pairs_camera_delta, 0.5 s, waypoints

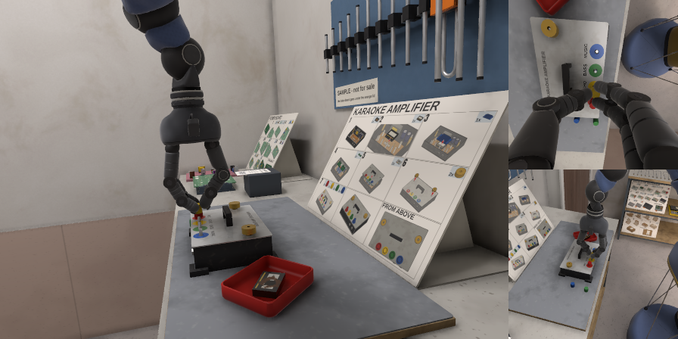R -109 59 610, 7 98 17, -98 11 -19, 0, tips 0 -13 176, 15 10 178, -15 9 177. Base. Camera 252, -7 -98 -16

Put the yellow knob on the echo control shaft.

position x=+1 y=+5 z=+0 rotation rx=-0.5 ry=+0.0 rz=-0.1 grip=+1 thumb thumb_x=+0 thumb_y=+11 thumb_z=-5 index index_x=+0 index_y=-11 index_z=-5 middle middle_x=+0 middle_y=-8 middle_z=-3
